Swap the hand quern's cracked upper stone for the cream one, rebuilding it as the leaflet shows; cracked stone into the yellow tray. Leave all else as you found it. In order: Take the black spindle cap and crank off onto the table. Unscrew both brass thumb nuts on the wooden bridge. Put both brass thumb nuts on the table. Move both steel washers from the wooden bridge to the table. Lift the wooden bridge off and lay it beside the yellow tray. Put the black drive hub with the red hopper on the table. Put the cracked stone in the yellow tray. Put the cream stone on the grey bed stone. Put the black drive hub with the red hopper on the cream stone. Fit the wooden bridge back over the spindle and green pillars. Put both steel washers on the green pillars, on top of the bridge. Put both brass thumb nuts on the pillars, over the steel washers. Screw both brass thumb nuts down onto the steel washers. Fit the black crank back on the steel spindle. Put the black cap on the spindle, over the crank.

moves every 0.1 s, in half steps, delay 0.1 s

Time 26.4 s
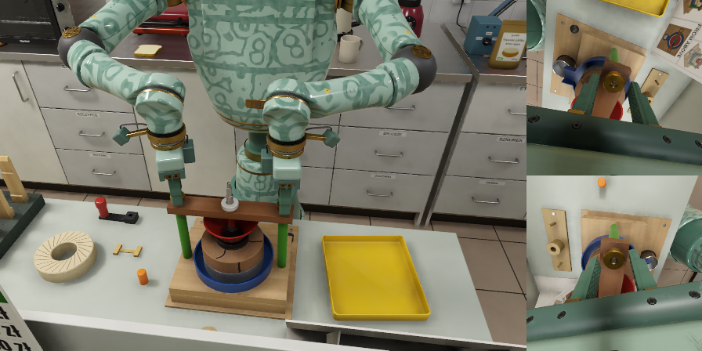C538 R457636409500600500479500598041e405579461 L511637403501600500499500400041e572581440

R500504502500500500460 L500504500500500500460
R500500502
hold
hold
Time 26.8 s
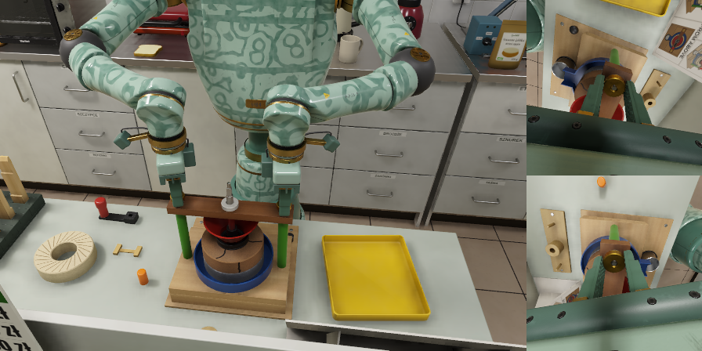C538 R457636409500600500479500598028e405579461 L511638403501600501499501400028e572582440

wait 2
R500500502500454500500 L500498500498452500500
R500500502500408500500 L500498500498406500500
R500500502500388500500 L500498500498386500500
R500500502500386500500e506522503 L500498500500386500500
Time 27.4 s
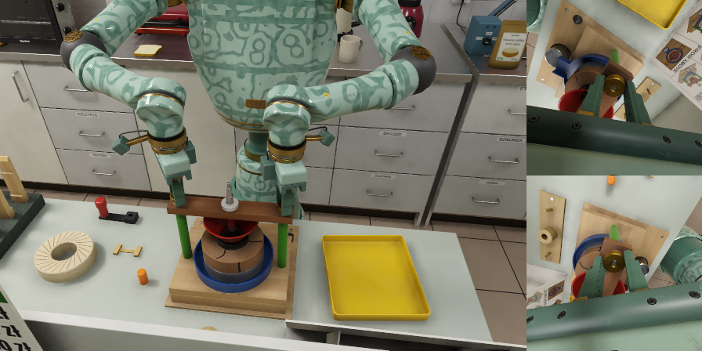C538 R457636409500600500449500586028e405581461 L511638403500600501532501405028e572580440

R500500502500384500500 L500498500500386500500
R500500502500386502500 L500498500500388500500
R500500502500386502500 L500498500500388500500
R500500502500386502500e507520505 L500498500500386500500
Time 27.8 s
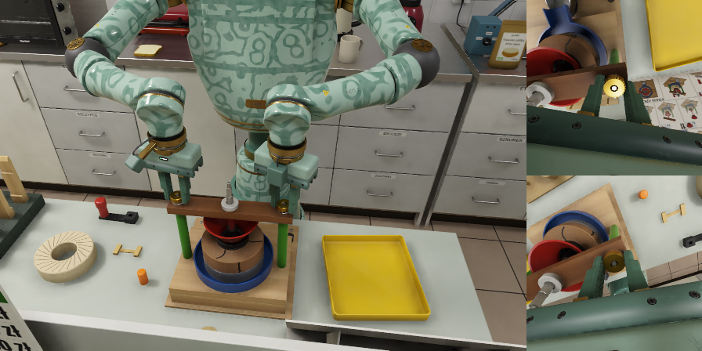C538 R457636409500600500400500509028e406585462 L511638403500600500595500469028e573576439

R500500502500386502500 L500498500500386500500
R500500502500386502500 L500498500500386500500
R500500502500386502500 L498498500500386502500
R500500502500386502500e511520505 L498498500500386502500e498474496
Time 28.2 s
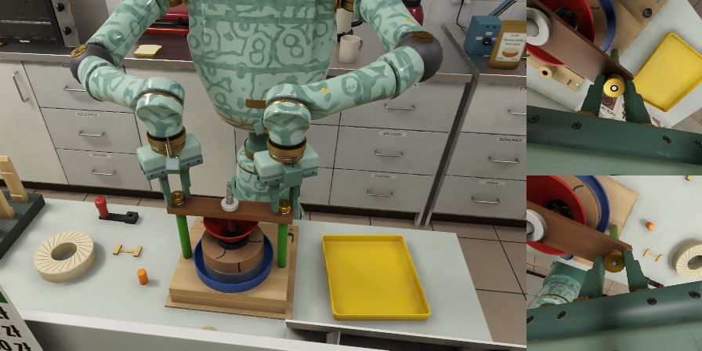C538 R457636409501600500426500432028e408589463 L511638403500600500587500550028e573572438

R500500502500386502500 L498498500500386502500
R500500502500386502500 L498498500500386502500
R500500502500386502500 L498498500500386502500
R500500502500386502500e511520505 L498498500500386502500
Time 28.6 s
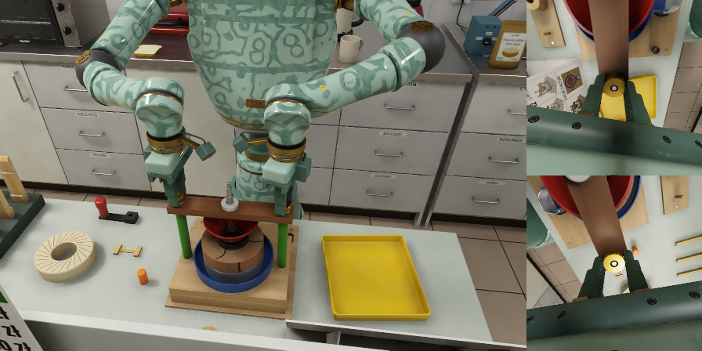C538 R457636409501600500501500400028e410592464 L511638403501600500521500598028e572567437

R500500502500386502500 L498498500500386502500
R500500502500386502500 L498498500500386502500
R500500502500386502500 L498498500500386502500
R498500502500386502500e513518505 L498498500500386502500e496472498
